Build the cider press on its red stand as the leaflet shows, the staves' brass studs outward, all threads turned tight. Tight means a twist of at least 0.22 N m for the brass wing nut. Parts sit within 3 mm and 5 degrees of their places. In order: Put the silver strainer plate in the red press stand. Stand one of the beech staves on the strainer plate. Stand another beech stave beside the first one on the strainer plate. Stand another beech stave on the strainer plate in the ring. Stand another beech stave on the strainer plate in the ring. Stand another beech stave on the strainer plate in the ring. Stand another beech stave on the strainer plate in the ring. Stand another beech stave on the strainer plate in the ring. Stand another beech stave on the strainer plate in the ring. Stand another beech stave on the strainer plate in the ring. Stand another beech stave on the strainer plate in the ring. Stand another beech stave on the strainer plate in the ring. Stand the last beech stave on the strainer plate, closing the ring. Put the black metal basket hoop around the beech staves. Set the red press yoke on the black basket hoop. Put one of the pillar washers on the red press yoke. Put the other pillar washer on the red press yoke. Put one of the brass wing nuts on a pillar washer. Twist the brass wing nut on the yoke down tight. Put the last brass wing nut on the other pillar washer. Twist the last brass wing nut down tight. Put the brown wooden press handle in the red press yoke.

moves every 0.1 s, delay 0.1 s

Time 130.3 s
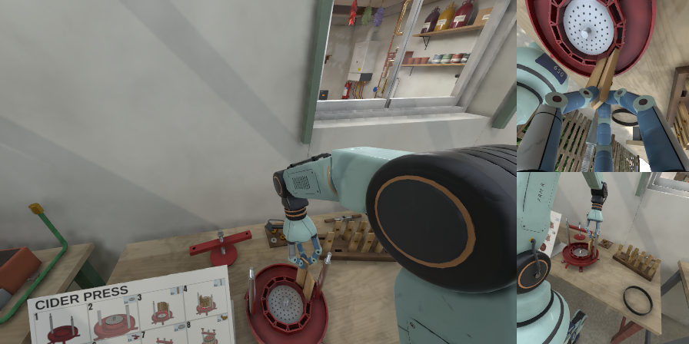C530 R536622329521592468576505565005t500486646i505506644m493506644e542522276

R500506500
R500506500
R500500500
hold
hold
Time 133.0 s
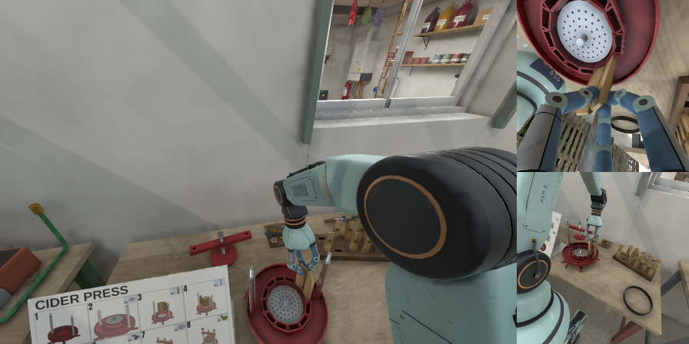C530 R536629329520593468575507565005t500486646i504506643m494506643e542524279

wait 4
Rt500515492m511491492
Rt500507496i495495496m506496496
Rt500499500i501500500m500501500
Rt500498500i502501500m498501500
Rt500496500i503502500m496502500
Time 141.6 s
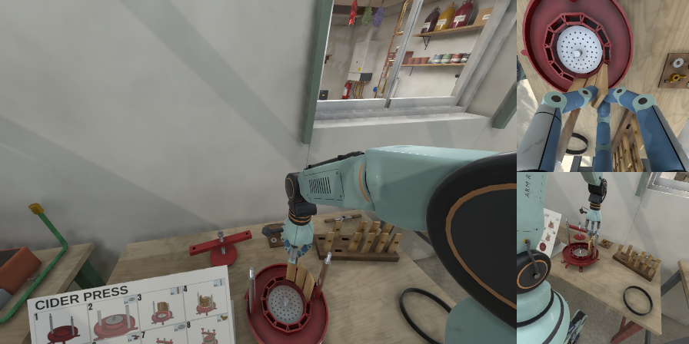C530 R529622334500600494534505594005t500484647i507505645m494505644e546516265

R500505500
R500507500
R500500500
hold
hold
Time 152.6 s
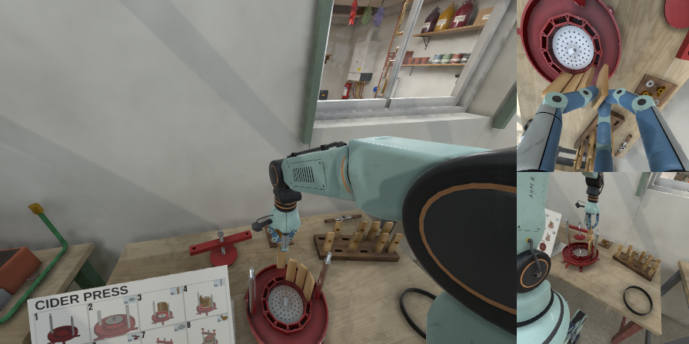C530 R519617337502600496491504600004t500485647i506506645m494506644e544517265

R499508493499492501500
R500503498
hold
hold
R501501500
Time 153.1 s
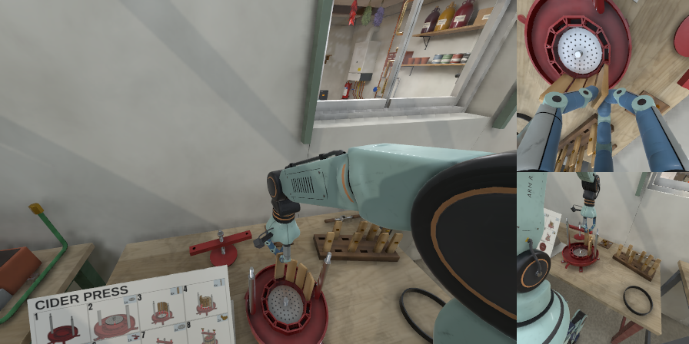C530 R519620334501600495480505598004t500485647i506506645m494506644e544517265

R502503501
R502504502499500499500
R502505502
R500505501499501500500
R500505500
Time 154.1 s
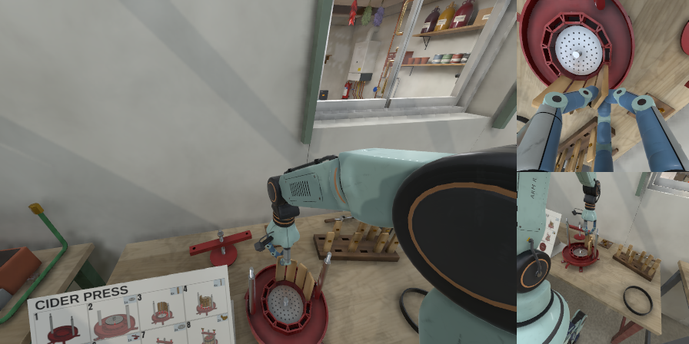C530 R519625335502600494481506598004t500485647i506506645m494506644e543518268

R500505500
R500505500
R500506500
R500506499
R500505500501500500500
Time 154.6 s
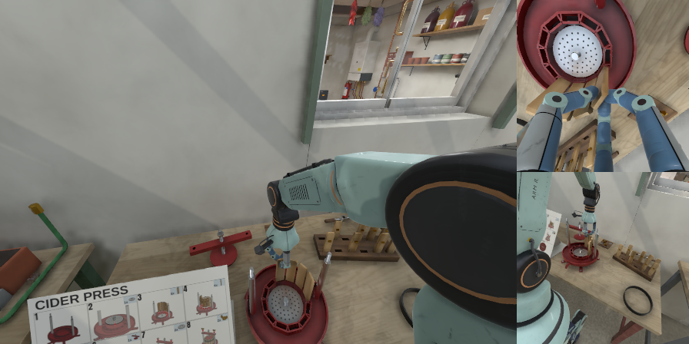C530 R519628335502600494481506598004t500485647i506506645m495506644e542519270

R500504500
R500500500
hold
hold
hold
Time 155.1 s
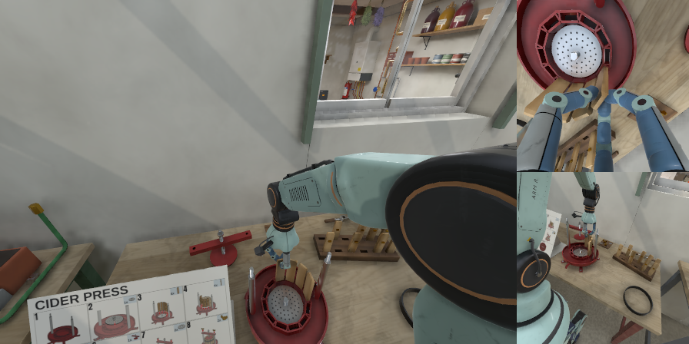C530 R519628335502600495481506598004t500485647i506506645m495506644e542519269

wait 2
Rt500515492i485489489m513490490
Rt500507497i493495496m506495496
Rt500499500i501500500m499500500
Rt500498500i502501500m498501500
Rt500496500i504502500m496502500
Rt500492499i510505500m490505500
Rt500492500i511505501m489505502
Rt500497500m491503502
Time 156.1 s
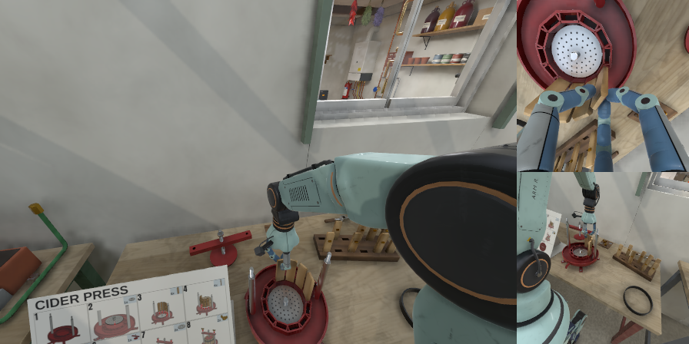C530 R519628335502600495481506598020t500478646i513509645m488509644e542519269

Rt500501500i505501501
R500494500
R500487500t500500499i502500500m498501500
R505483501500504500500t500499500
R511484504500511499500
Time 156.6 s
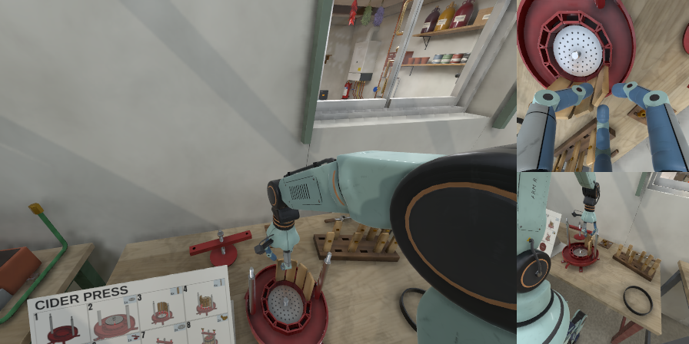C530 R520625335502600495481506598030t500476646i520511646m480512646e543518267

R521484508500521499500
R531483511501531498500
R541482515502540497500
R546484518502546496500
R548488520502549496500
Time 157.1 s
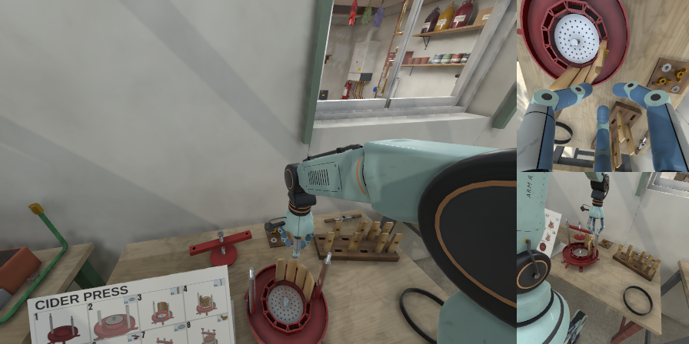C530 R535616341502600495534504594032t500476647i520512646m480512646e547517266

R548494522503549496500
R546501523503548497500
R546507524503549497500
R545510525504549496500
R545511526504549496500
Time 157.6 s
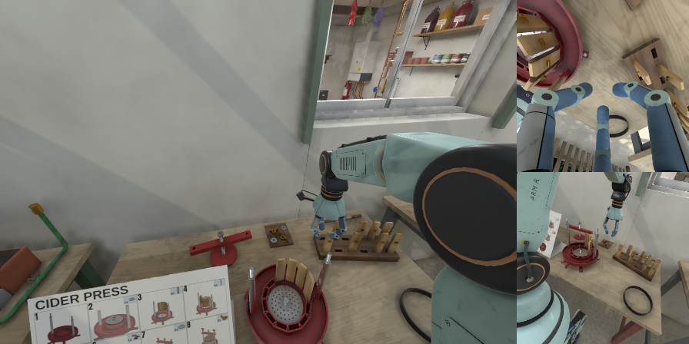C530 R560615352504600496595497530032t500476647i520512646m480512646e552521276

R545510525504549497500
R545508525505549497500
R545508525505549497500
R544510525505548497500
R544514525506548497500
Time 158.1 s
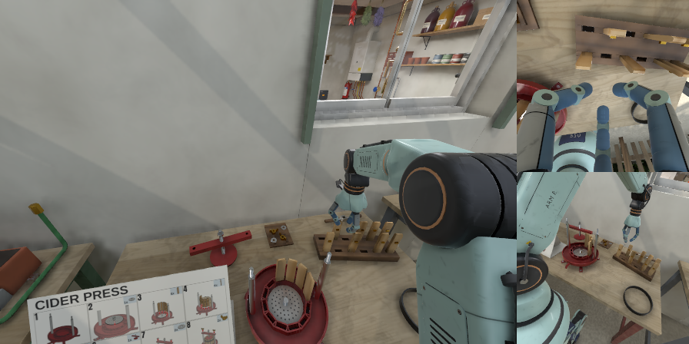C530 R585619366507600498581493442032t500476647i520512646m480512646e561530289

R545517526506548497500
R542517525506545498500
R538517523505540498500
R529515517504531499500
R519512512503521499500
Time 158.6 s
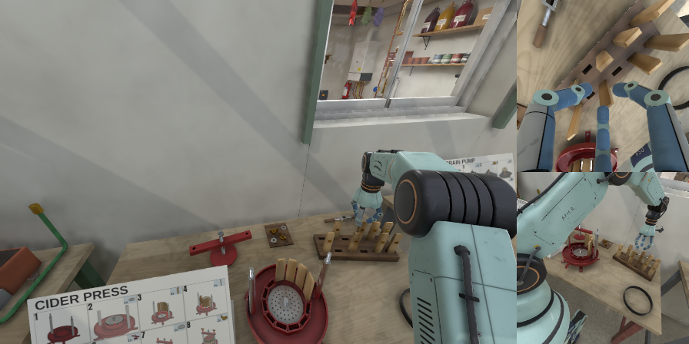C530 R607627378510600499512498401032t500476647i520512646m480512646e572544301

R510507507502511499500
R503503503501504499500
hold
hold
R500507500
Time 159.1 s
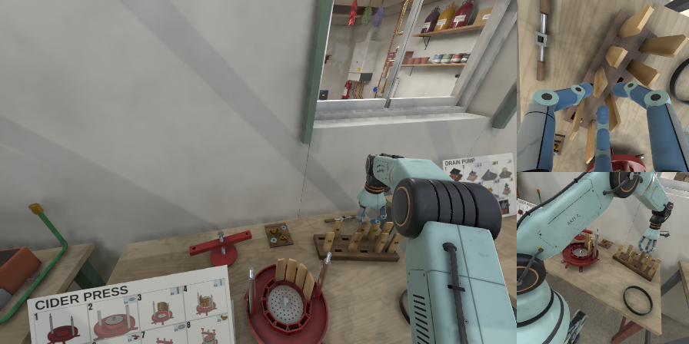C530 R611630381510599500497500400032t500476647i520512646m480512646e573547303

R500514500
R500516500
R500514500t500505500i496498500m503498500
R500510500
Rt500505500i496498500m503498500
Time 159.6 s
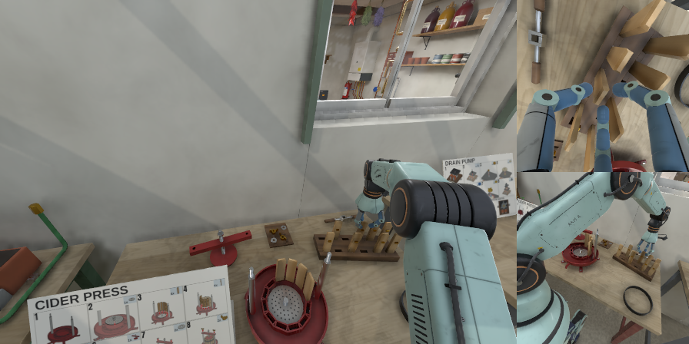C530 R611637381511599500498500400028t500478647i519511646m481511646e574549304

Rt500505500i496498500m504498500
Rt500505500i496498500m503498500
Rt500505500i496498500m504498500
Rt500505500i496498500m504498500
Rt500500499i498499500m499500500
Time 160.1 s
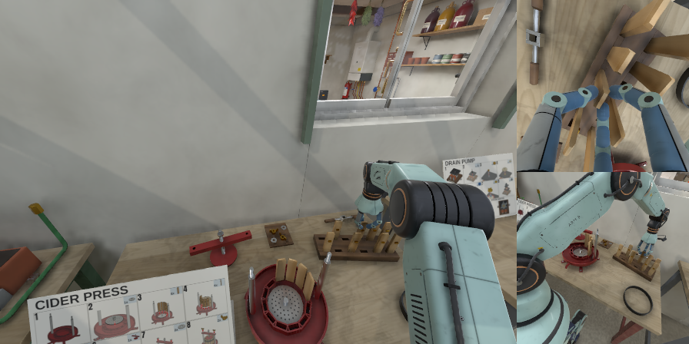C530 R611637381511599500498500400016t500485647i513508647m485509647e574549304

Rt500506497i493495496m507495496
Rt500512493i487491491m514491491
R500499500t500517491i483489488m519488488
R500492500i487489490m513490491
R500483500t500512494i497492497m502493498
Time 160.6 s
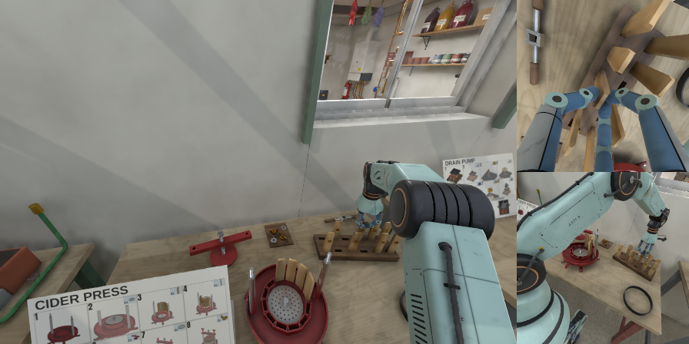C530 R611637381511599500498500400005t500486646i506507643m494507643e573548304

R498476501500498500500m501493498
R494473504500495500500i497491497
R482473514498485501500t500513494i498490497m501492498
R469477522496473501500
R456484526495462501500t500514492i497490496m502491497
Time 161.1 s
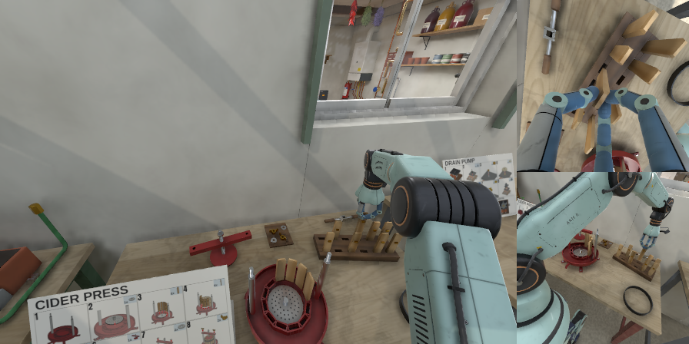C530 R605623385510600500514499401006t500486646i506506644m493507643e570548305

R450489524494456502500t500516491i495488495m503490496
R446492516494453503500t500518490i494487493m505489495
R447496505495452503500i493486493m506488494
R448497492496451504500i494486493
R449498481496452504500m505489495
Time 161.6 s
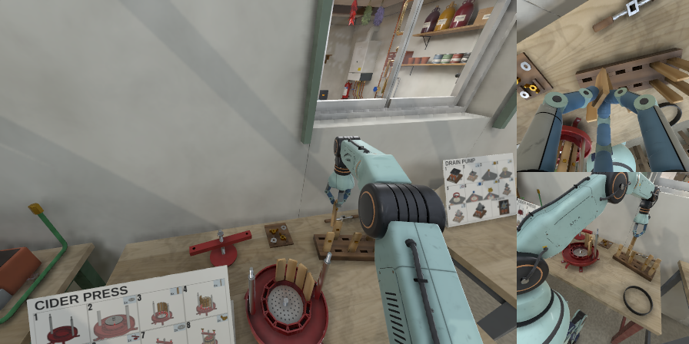C530 R578619393507600497583493445005t500486646i506506644m493506643e560550308

R447498473496451504500
R447498469496451504500
R447498467496452504500i495486493m503488495
R446497467496453504500
R446496469497453505500
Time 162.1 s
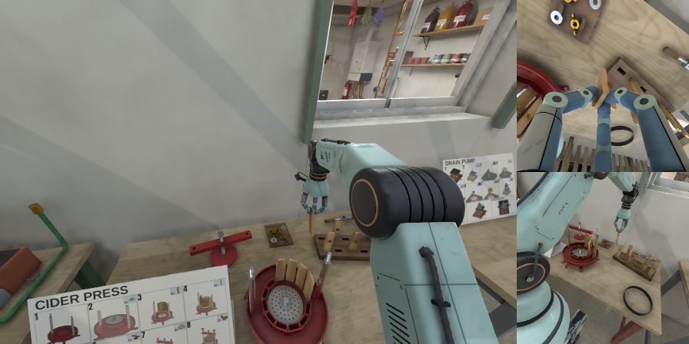C530 R549618377503600495594499533005t500485646i506506644m493506643e548535295

R445495470497452505500i496485494m502488496
R445495470497452505500
R447495469498452506500
R453496468498452506500t500519489i497485494m501488496
R459498465498451506500
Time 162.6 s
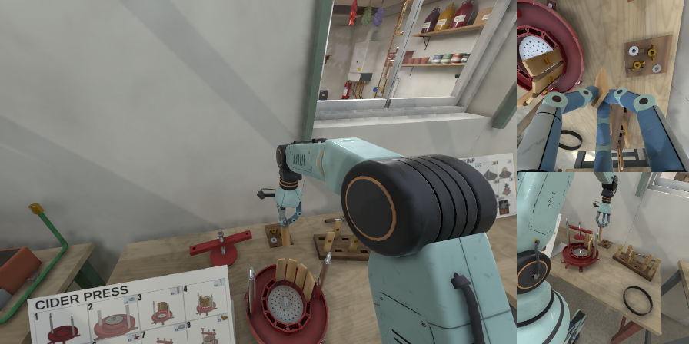C530 R521615361499600493533507594005t500485647i506505644m493505643e540527283

R469501460499452506500
R479503456499454506500
R491506454499457506500
R501508458500464505500
R505508468500475504500
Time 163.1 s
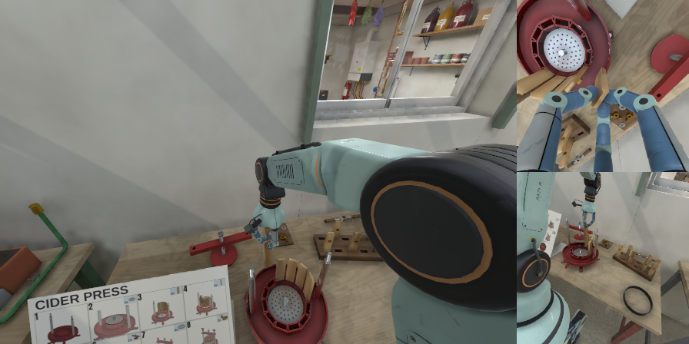C530 R509617338496599490451507587005t500485646i506505644m493505643e541519269

R506507478499484502500
R504504491499493501500
Rt500515492i501491498m497493499
hold
R500500500
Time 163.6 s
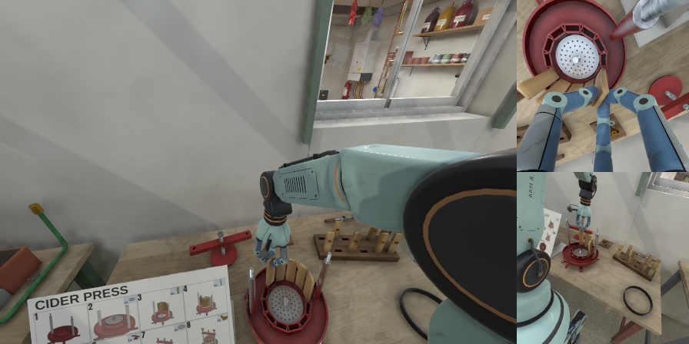C530 R510620330495599489434505575006t500485646i506506644m492506644e542517266

Rt500516491
R501502501500499499500
R501503503
R501504503
R501505502
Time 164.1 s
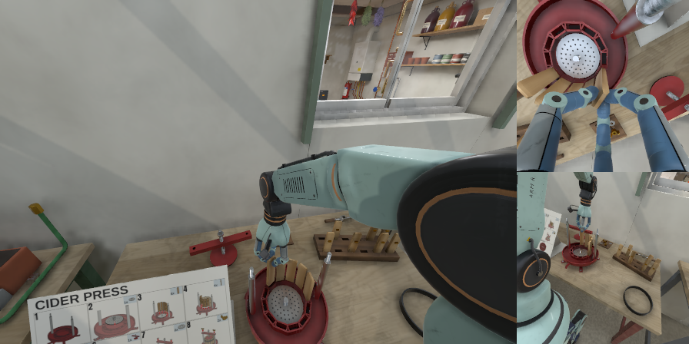C530 R511621331496599489433505574006t500485646i507506644m492506644e542517267

R501506500
R500506500
R500506500
R500506500
R500506500
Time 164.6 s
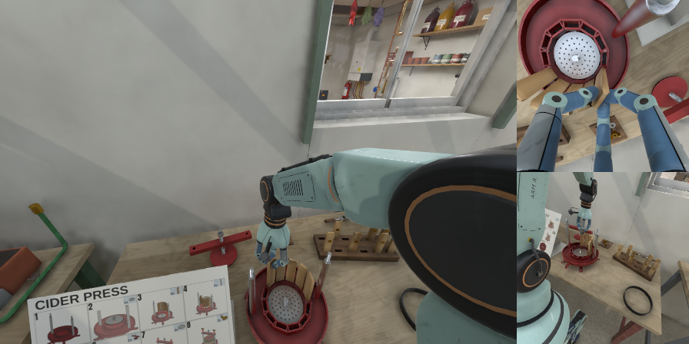C530 R511624331496599489433505574006t500485646i507506644m492506644e542518268

R500505500
R500505500
R500505500
R500506499
R500506499
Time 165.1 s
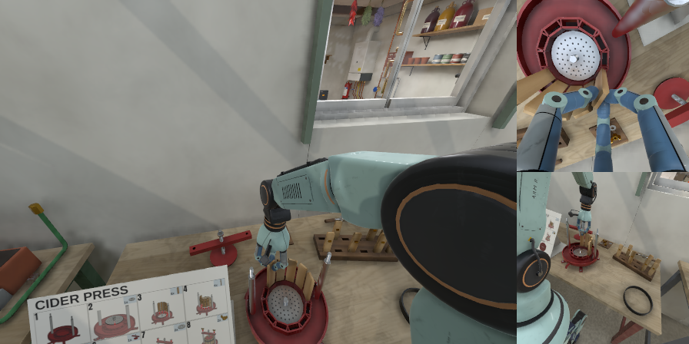C530 R511627331496599489433505574006t500485646i507506644m492506644e541519269

R500506500
R500505500
Ri500489497m499492499
R500500500t500518490i498488495m502490497
Ri498487495
Rm501489497
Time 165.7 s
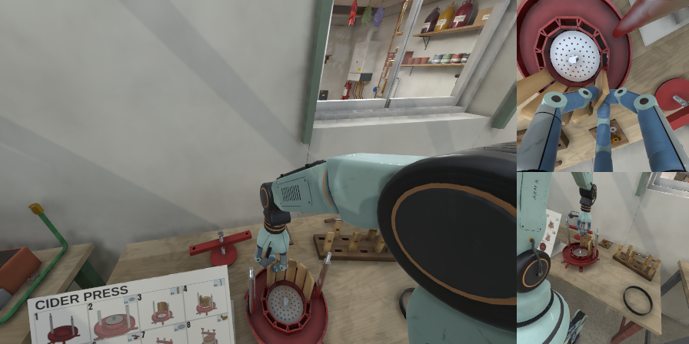C530 R511628331496599489433505574006t500485646i507506644m492506644e541519270

Ri499487496
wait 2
Rt500512494i497495498m502495499
Rt500503499i500498500m500498500
Rt500498500i501501500m499501500
Rt500496500i504501500m496501500
Rt500494499i508504500m493503500
Rt500493500i511504502m490504502
Rt500496500
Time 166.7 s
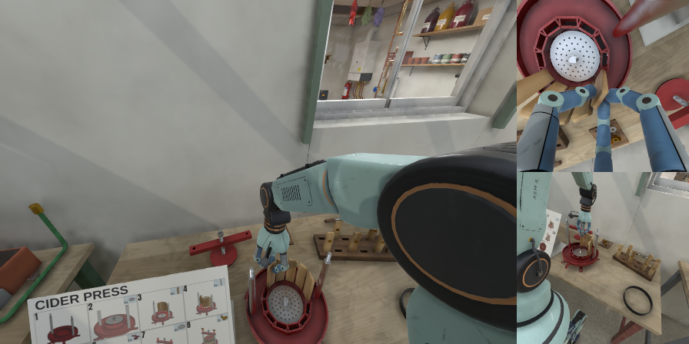C530 R511628331496599489433505574017t500479646i512509644m488508644e541519270

Ri506502502
R500497500m497501501
R500490500m498501501
R502484501500498500500i502501501m498501501
R507482505500491499500i502501500
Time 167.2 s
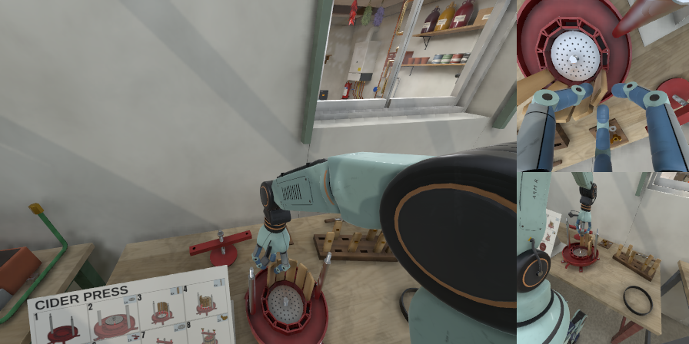C530 R511625331496599489433505574029t500477646i519511646m481511646e542518268

R513481511501482498500
R522480518501471497500
R532480523501461496500
R539486526500454495500
R544493527498450494500
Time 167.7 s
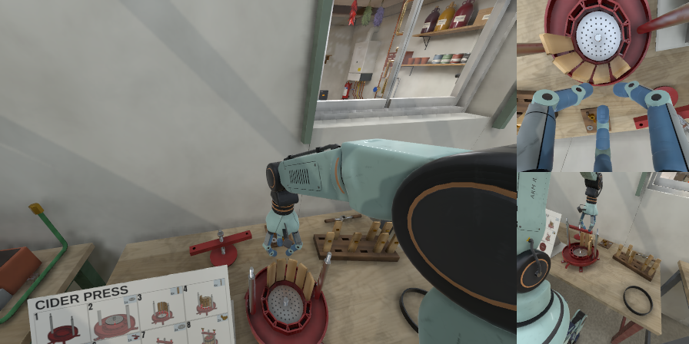C530 R523615339505599491406508533031t500477646i521512646m480512647e543519270

R546502527496449493500
R547509527495449493500
R547511527494449493500
R545511526492450492500
R544515526490449491500
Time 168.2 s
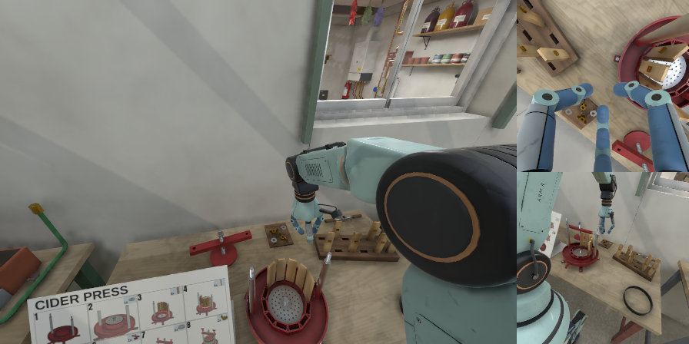C530 R548617354522597495420515442031t500477646i521512646m480512647e546523279

R542519525489451492500
R538522523488456492500
R531522518490464493500
R523520513492473494500
R514514508495483496500
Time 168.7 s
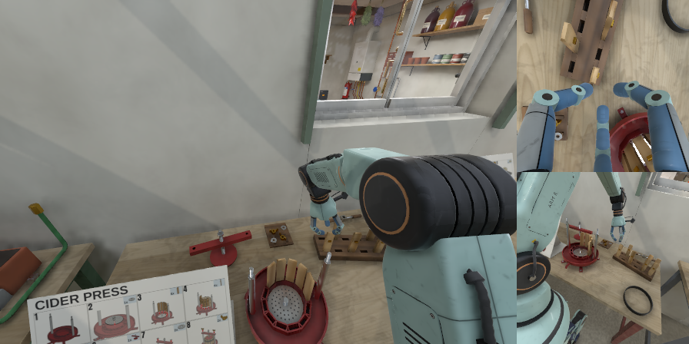C530 R568627365536593498487503401031t500477646i521512646m480512647e548531290

R506507504498492498500
R502502501
hold
R500500500500500500500
hold
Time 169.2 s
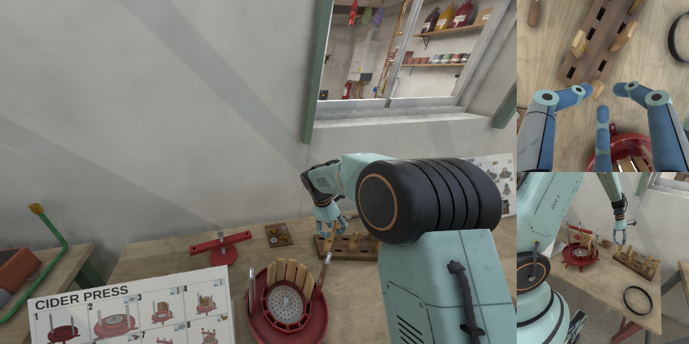C530 R571630367539592499498500400031t500477646i521512646m480512647e548531291

hold
R500507500
R500514500
R501517500
R501516500t500504500i496498500m504497500
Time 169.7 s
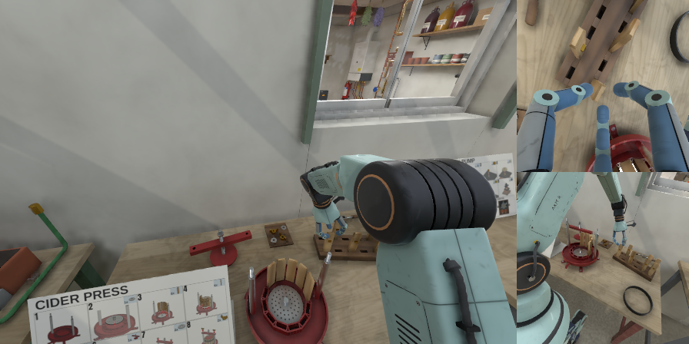C530 R571634367539592499498500400031t500477646i521512646m480512647e548533293

R501509500
R500503500t500504500i496498500m505497500
Rt500504500i496498500m505498500
Rt500504500i496498500m505498500
Rt500504500i496497500m505497500
